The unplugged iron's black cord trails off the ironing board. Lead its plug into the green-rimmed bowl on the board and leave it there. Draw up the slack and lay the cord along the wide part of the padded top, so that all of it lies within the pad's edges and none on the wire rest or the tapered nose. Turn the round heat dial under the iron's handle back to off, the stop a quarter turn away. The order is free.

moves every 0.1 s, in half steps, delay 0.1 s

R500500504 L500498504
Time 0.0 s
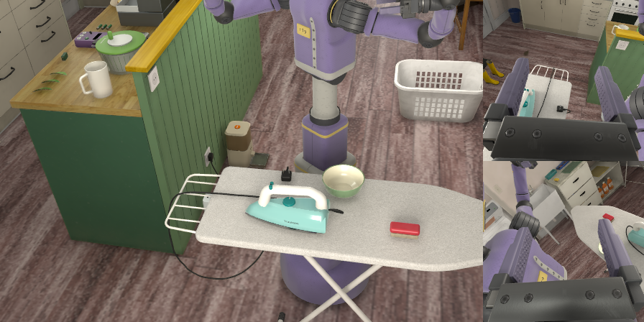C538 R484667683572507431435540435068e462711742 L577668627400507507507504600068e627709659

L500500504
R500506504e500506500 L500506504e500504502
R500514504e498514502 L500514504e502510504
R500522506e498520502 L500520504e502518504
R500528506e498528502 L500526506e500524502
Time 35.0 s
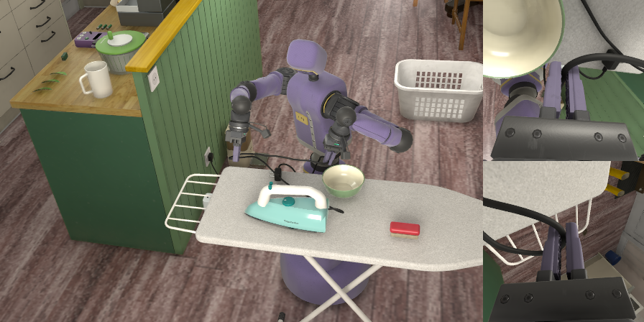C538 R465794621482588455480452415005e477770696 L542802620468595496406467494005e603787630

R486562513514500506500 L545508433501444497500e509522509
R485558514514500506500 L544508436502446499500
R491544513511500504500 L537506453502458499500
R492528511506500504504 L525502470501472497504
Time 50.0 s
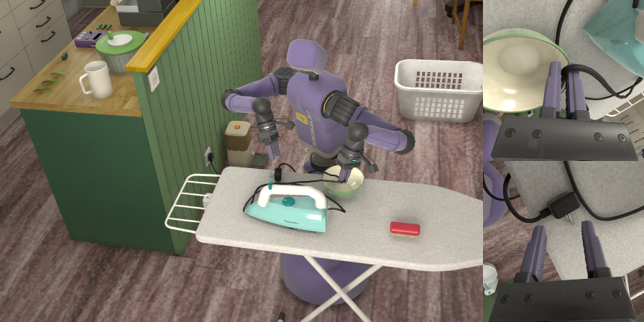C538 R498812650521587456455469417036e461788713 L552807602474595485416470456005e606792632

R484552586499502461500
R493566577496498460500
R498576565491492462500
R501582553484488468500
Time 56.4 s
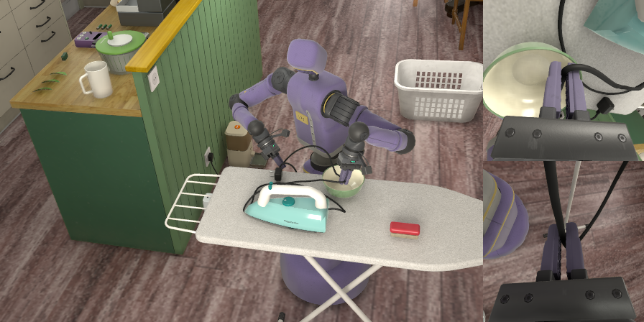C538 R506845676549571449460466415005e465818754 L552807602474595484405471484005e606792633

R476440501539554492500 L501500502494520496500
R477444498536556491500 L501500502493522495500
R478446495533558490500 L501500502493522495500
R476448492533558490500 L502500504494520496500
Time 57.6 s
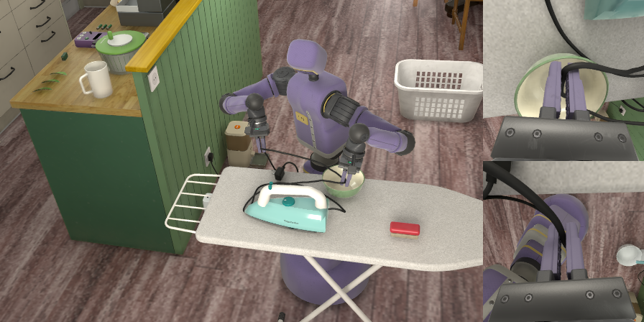C538 R486817663506593463404515524005e458799725 L553808601475595483408482535005e606793633

R466488454500566491500e508474465 L502498504494522496500
R466490454499566489500e508470467 L502498504494522496500
R468490453498566487500e515478462 L503500501494522496500
R470494452496566487500e518490460 L503500501494522496500
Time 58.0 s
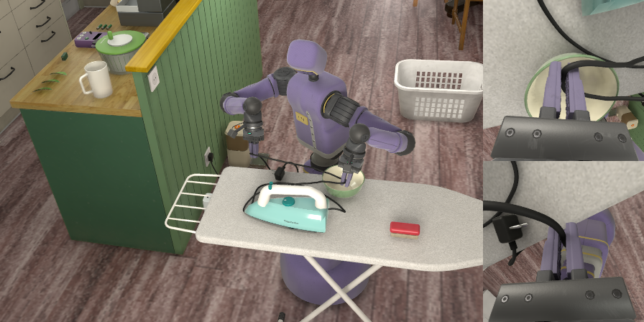C538 R478814653494593465429521567005e459794717 L553809600475595483415486551005e606793633

R471496450495566485500e519492462 L503500501494522496500
R473500449492566484500 L501500502493520495500
R474500451489564483500 L501498502494520496500
R474502451489564483500 L502498504494518496500
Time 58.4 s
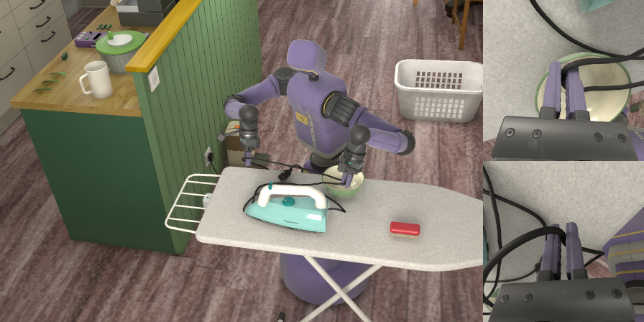C538 R472814641488593466473530592005e464791708 L553809600475595482424492564005e606793633

R476504451489562483500 L502498504495516498500
R482502462491550486500 L502500504497512499500
R486500476493534490500 L502500504499506498500
R493500490496518495500 L502498504
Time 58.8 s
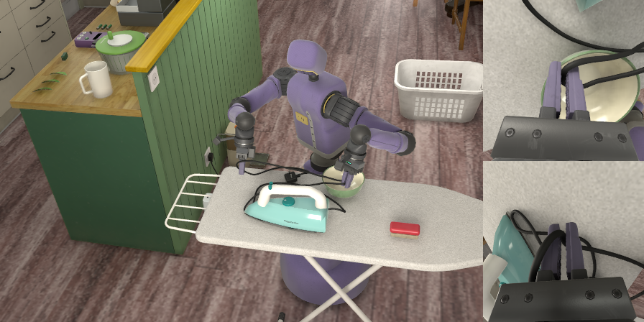C538 R468814631485593466515536592005e469790700 L554809600474595482431495572005e607794633

hold
hold
R492500502
R487500500497502499500
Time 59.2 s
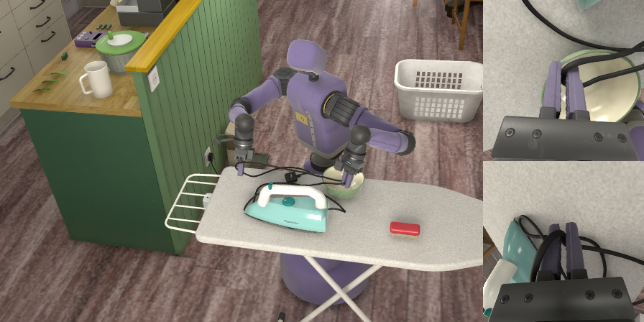C538 R467815630484593466520537591005e470789699 L554809600475595482431495572005e607793633

R479500499
R473500500497504499500
R475500499497504499500
R480500501497504499500
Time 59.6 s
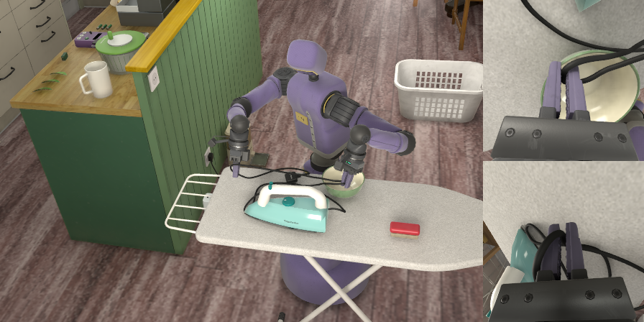C538 R462815629484592465521538590005e470789699 L553809600474595482431494572005e607793633

hold
hold
hold
hold
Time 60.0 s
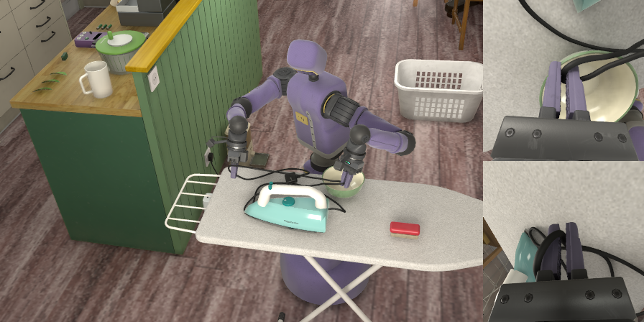C538 R461815628483592465521539590005e471789699 L553809600474595483431494572006e607793633

L506500499
R496504502499500498500 L507502492504492498500
R497510495497498499500 L508506480511482499500
R500520487496496502500 L510516471518470500500
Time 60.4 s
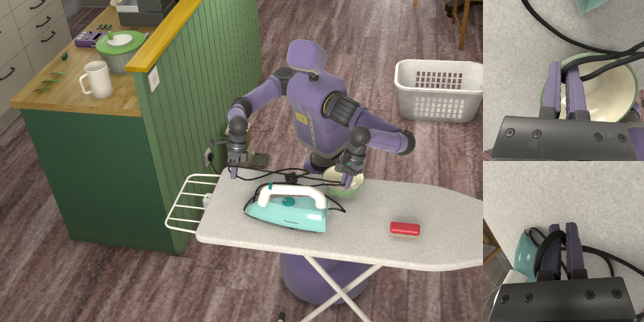C538 R461816627483592464520539590005e471789698 L553810598474595484428492569005e606793633

R505528478495492504500 L511530468522462500500
R507530472494490505500 L509546478520464499500
R507530474494492505500 L506554490514470497500
R506522481495494504500 L504546498508478498500
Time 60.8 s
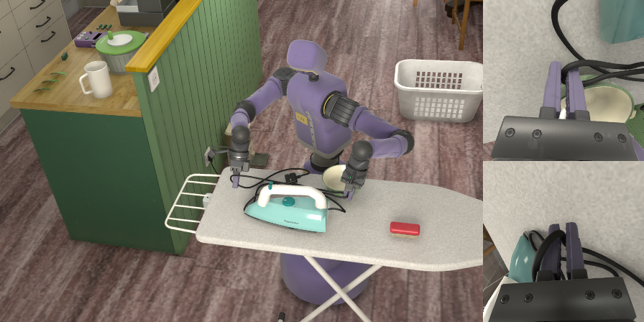C538 R462823620481590460513543590005e475792695 L554820592477597493412482544005e605791632

R506514490497494504500 L504530503504486498529
R504506498 L504514505
L502502504500498500500
L501498502
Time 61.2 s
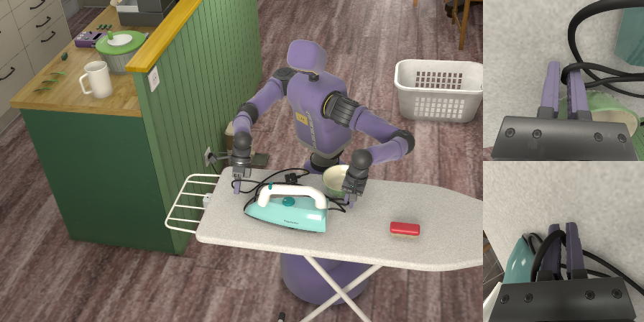C538 R463825618481589459509544590005e476792694 L555824592478597494409482538015e606792632

hold
hold
hold
L502498504
L504498503
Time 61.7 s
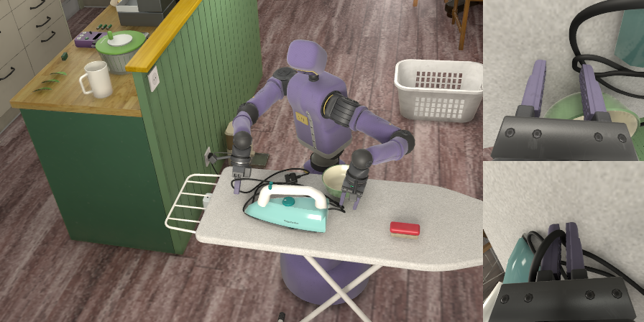C538 R463825618481589459510544589005e476792694 L555824592478597494409482538034e606792632

L505498502
L504496503
L503488505
L503478505
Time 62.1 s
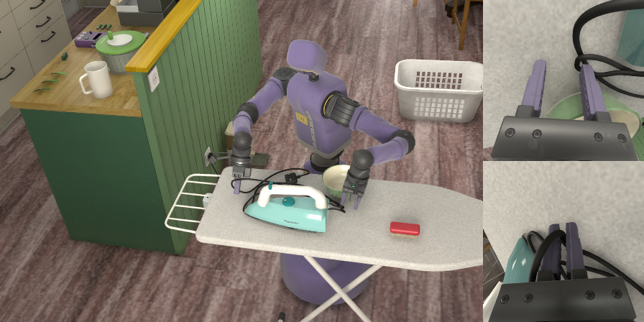C538 R463825618481589459510544589005e476792694 L556824592478597494409482537034e606792632

L504460505
L504442505
L504436505
L505440506
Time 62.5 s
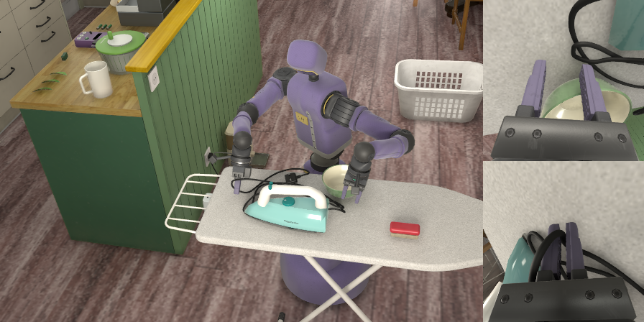C538 R463825618481589459510544589005e476792694 L557816592478597494409482538034e605791631

L505454506
L502472504
L502486504
hold
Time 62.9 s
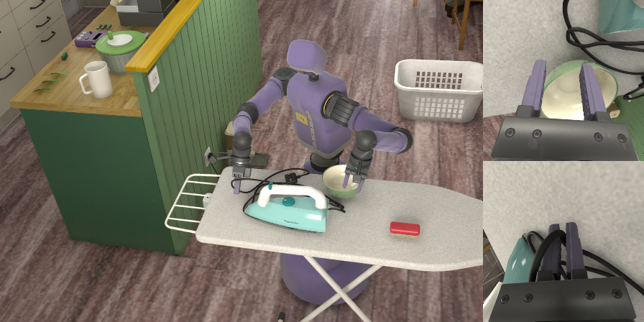C538 R463825618481589459510544589005e476792694 L557806592478597494409482538034e603788630

hold
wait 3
R504498507
hold
hold
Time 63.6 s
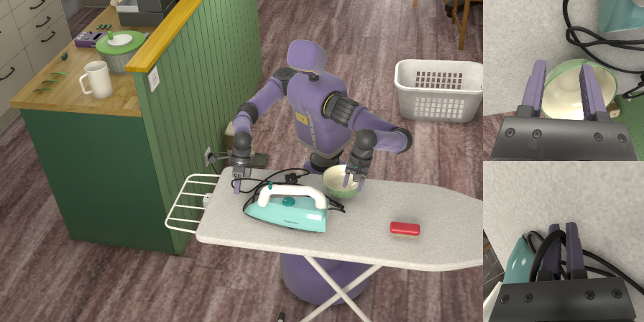C538 R463825618481589459510544589005e476792694 L557805592478597494409482538034e603788630

hold
hold
L493496512502506499522
L485494525503516501500
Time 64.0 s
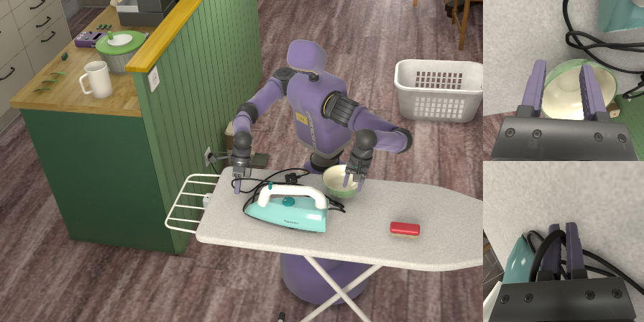C538 R463825618481589459510544589005e476793694 L557805592478597494409482538034e603788630

L471492541505528502500
L461490557507540501500
L456488564507548501500
L452490566508550503500
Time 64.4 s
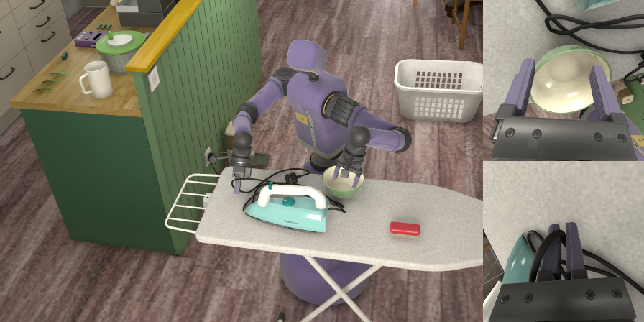C538 R463825618481589459510544589005e476792694 L551804600477597502419480555056e601786628

L447494566510550502500
L440500565510550502500
L434508561510550502500
L427516556509550500500
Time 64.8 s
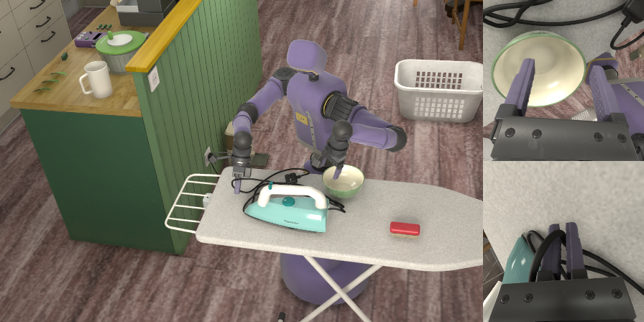C538 R463825618481589459510544589005e476792694 L540803614480597516445475580056e596782625

L422526549508546498500e432472475
L420534541508544498500e422472478
L426532536507538501500
L437528531504532500500
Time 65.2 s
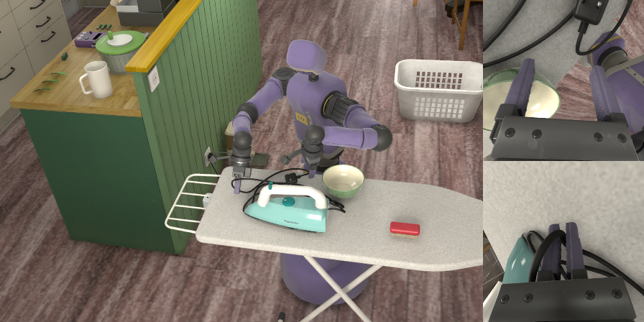C538 R463825618481589459510544589005e476792694 L523809624490595528476470592056e582776620

L455520522504524500500
L472512516503514501500
L486506509501506502500
hold
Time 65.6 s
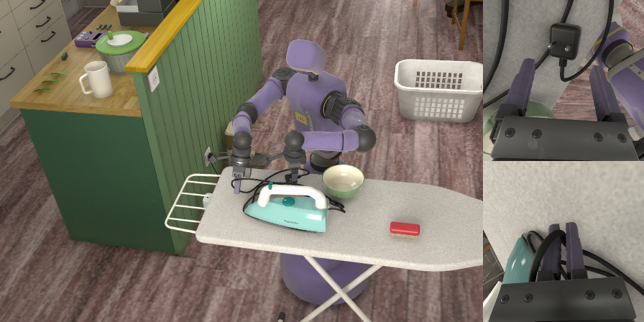C538 R463825618481589459510544589005e476792694 L512814629496594532493467594056e570775618

hold
hold
L501504506
L501514511
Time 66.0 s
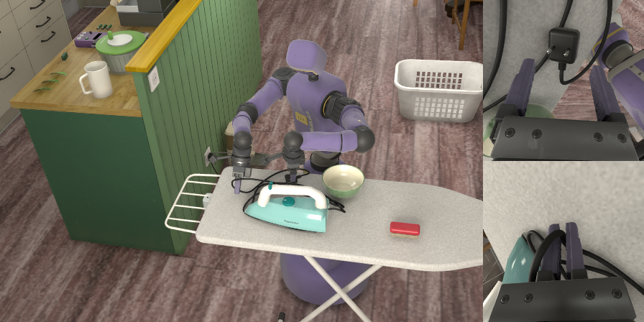C538 R463825618481589459509544589005e476792694 L512814629496594533494467594056e570775618

L501524515
L502532517
L499532516
L499530516
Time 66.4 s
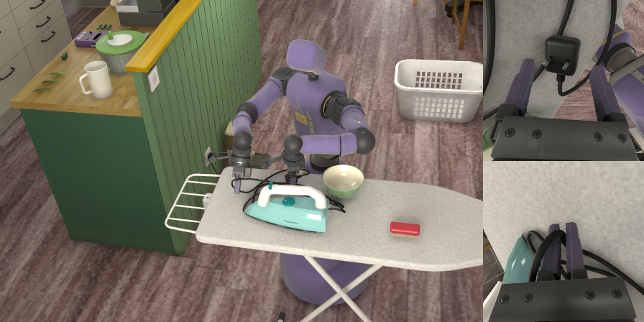C538 R463825618481589459510544589005e476792694 L511820631496594533494467594056e570777618

L500524513
L503518510
L501508506
hold
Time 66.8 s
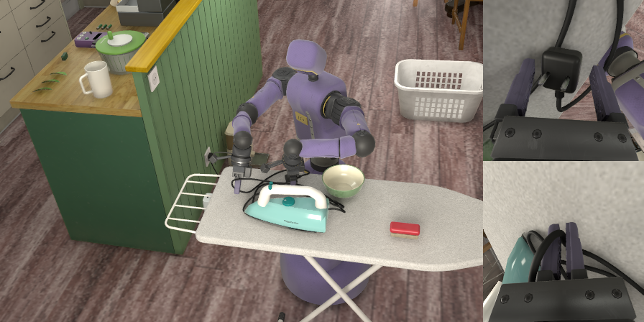C538 R463825618481589459510544589005e476792694 L511826633496594533494467594056e570779617

hold
L502498504500500500492
hold
L501498502500500500492
L501498502498500501492
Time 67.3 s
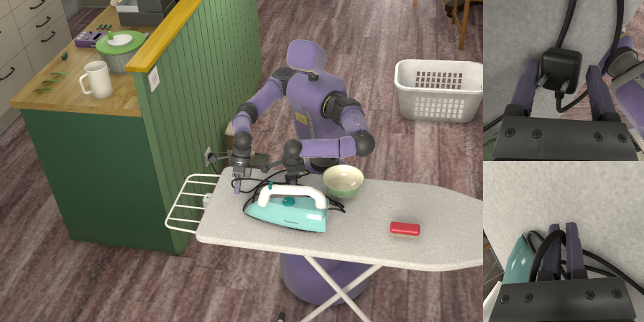C538 R463825618481589459510544589005e476792694 L511826633495594533494467594048e570779617

L502500504498500501492
L500498504500500500492
hold
L501500502500500500492
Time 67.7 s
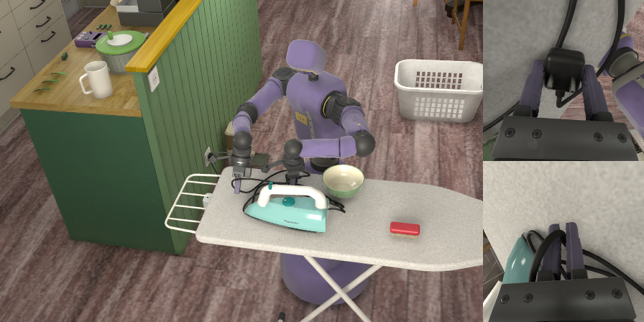C538 R463825618481589459510544589005e476792694 L511826633495594532494467594037e570779617

hold
L502498504500500500492
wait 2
L504488505496494497500
L511474504494484496500
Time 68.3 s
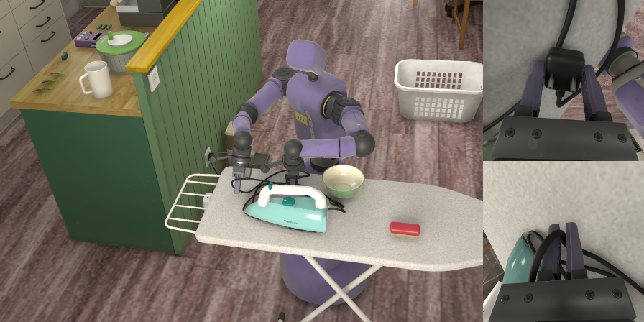C538 R463825618481589459510544589005e476792694 L511826633495594533494467594036e570779617

L523456502491470495500
L533444499490458494500
L538448495493452495500
L540458491494448496500
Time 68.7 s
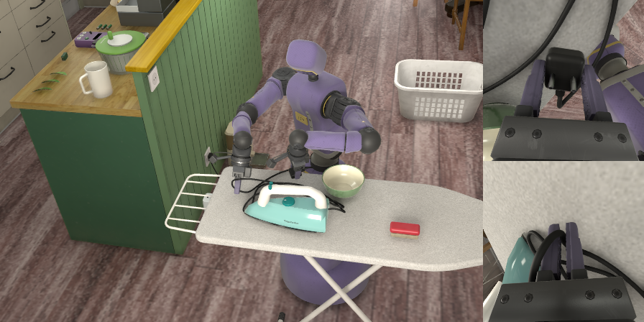C538 R463825618481589459509544589005e476792694 L516817633492596526472473592036e576776619

L543466488496446495500
L544472485496446497500
L543478483496446497500
L544482485497444499500
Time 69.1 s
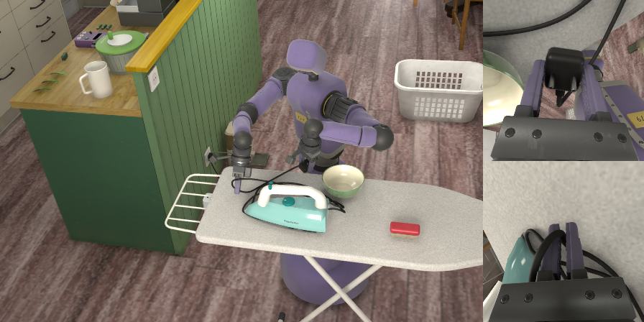C538 R463825618481589459509544589005e476792694 L526809629484597516434477571036e589778622

L544484485497444499500
L543486483499446498500
L543490483500446500500
L544494485498446501500
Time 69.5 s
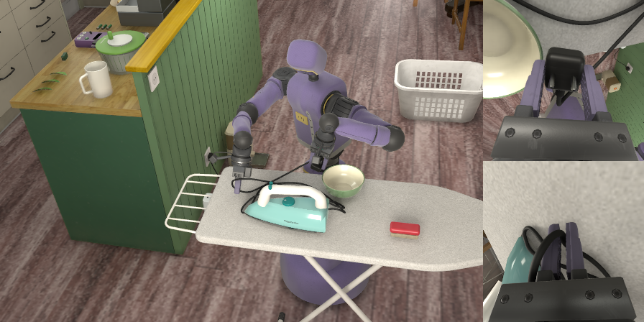C538 R463825618481589459509544589005e476792694 L536806625479598508410478537036e598783626

L542498486497446499500
L540500487500448500500
Re505498493 L540502487500448500500e519528515
L540504487498446501500
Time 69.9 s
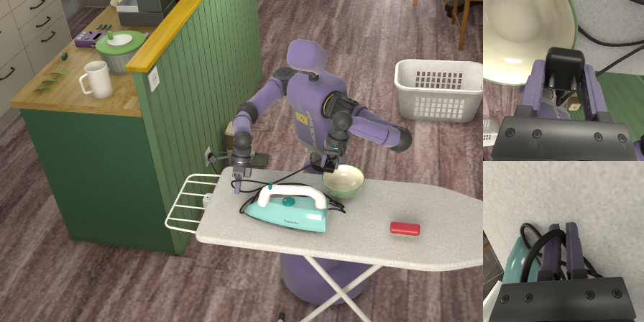C538 R463825618481589459510544589005e476792694 L544806621477597499403477503036e603787630

L540502485498446501500
L540502487500448500500
L533502491500458500500
L524500495498470501500e513500514
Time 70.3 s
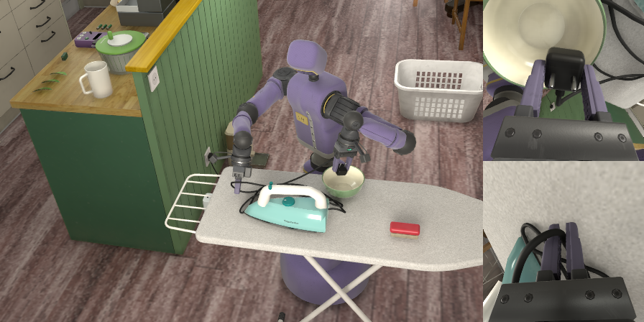C538 R463825618481589459510544589005e476792694 L554807617479597489412476460036e608794635

L513498498498484501500
L505498502
hold
hold
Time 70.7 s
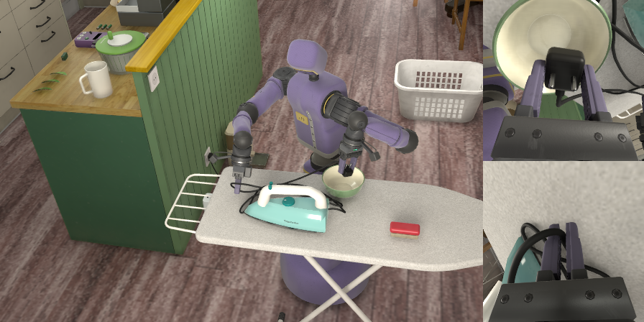C538 R463825619481589459510544589005e476792694 L556807616480597486417476451036e610794636

R500500509502502499500 L498510505508490503500
R499500512503504496500 L496526506518480505500e508498507
R497502517505504496500 L496540506524474508500e514500515
R495502522508506494500 L496548506527472509500e511510514
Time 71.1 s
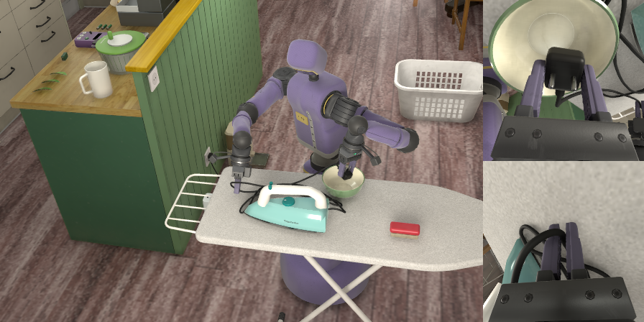C538 R463825620482590460512542590005e476792694 L556812617479597493423479440036e610794637

R494502525510508493500 L499546507523474506500e508508512
R494504525509508491500 L499542507518480505500
R496504520506506495500 L500534504514486502500
R498502514504502498500 L500526504509490500530
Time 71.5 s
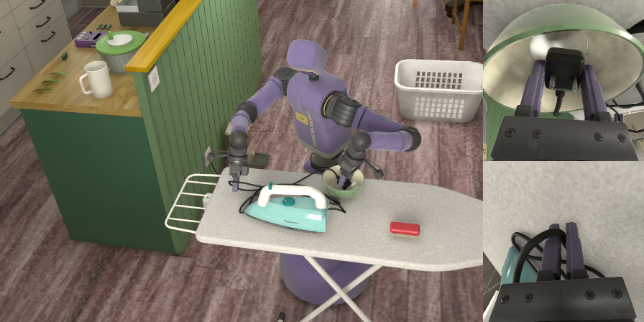C538 R461826624485593467519535592005e475792695 L555822618474596506435487425035e613796641

R500500509502500499500 L502516504504494500500
hold
hold
hold
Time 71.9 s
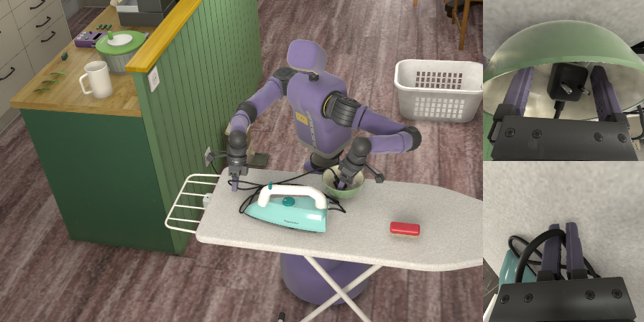C538 R461827624486594469520534592005e475792695 L555825617473596508438489422065e614796642

hold
hold
L499498503
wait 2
R497498495495502503500 L502488504
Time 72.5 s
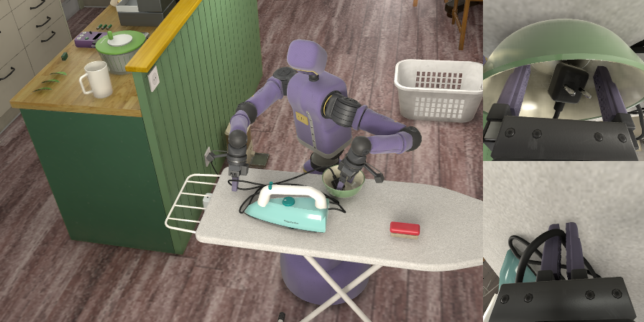C538 R461827624485594469520534592005e475792695 L555825617473596508438489422065e614796642

R494498483488502508500 L502476504
R490500480485502510500 L504460503497500499500
R492500484486502509540 L506446504496502500500
R496498491492502506540 L511436504494504501500
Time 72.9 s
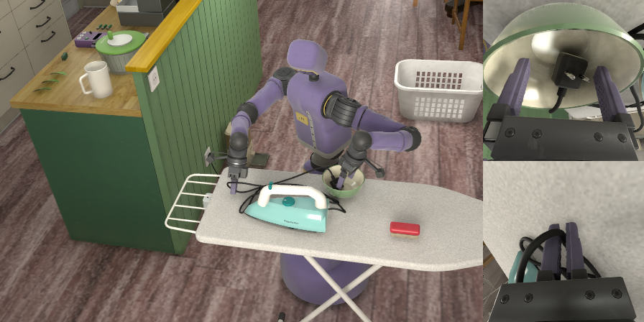C538 R459827620480590462519542589005e476792694 L556819617474596507438488422065e613795641

R500498500496500502540 L513430505491508500500
R501498506498500501530 L515430504487510502500e490478485
R501498506 L512436503486510503500e497474490
L511454504489508501500
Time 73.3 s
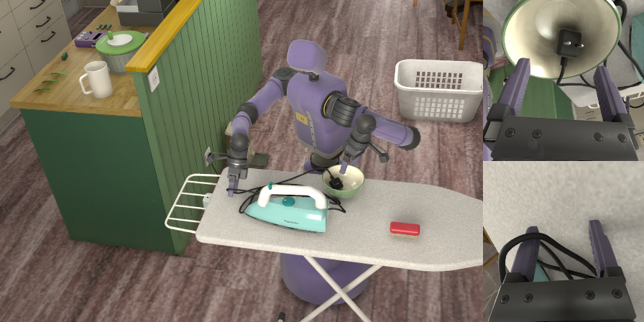C538 R459826619478589459518545587051e476793694 L559804617473596501434482427065e612792638

R503502510 L506470504494504501500
R503494514
R505482520 L500496504
R508460525
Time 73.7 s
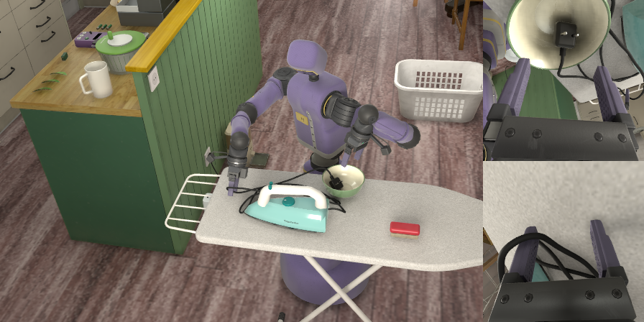C538 R459825620478589459518545588052e475793695 L560799618472596497432478430065e611790637

R511442532502500499500
R512434539504498498500
R512432543507496496500
R511432546512494492500
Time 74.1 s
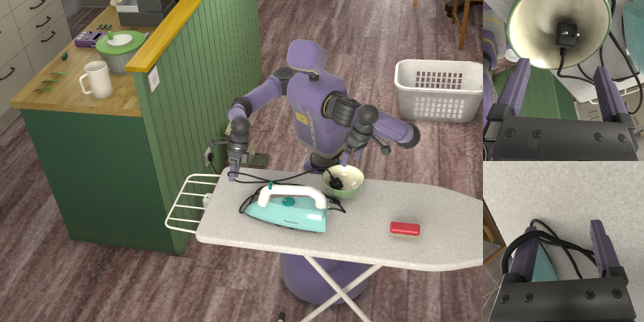C538 R461813627479590461518543588052e471789699 L560799618472596498432479430065e611790638

R509436547514492491500
R507452537511494495500
R505470524507496496500
R503484514505498497500
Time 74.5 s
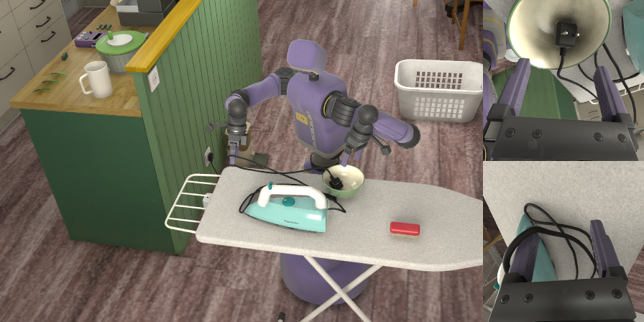C538 R463801634485593467515535592052e469781701 L560799618472596497432479430065e611790638

hold
hold
hold
R500510500
R497524495
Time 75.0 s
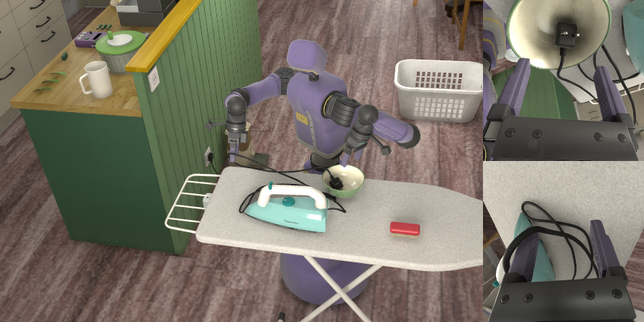C538 R463800635486594469515533593052e469780701 L560799618472596498432479430065e611790637

R497546488500502500500
R496564482
R494572478
R495574480502502499500
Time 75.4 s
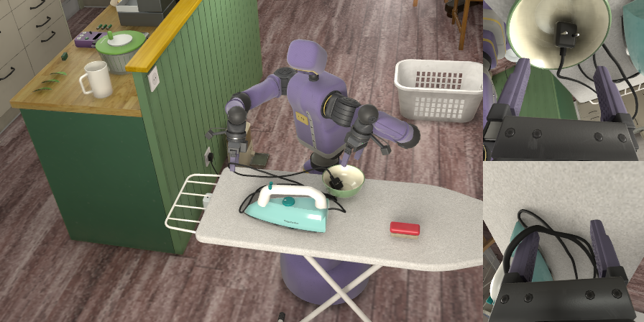C538 R462810632486594469516533593052e470785699 L560799618472596497432479430065e611790637

R502564481
R511548486502502504500
R524518495502504508500
R538484504503504510500
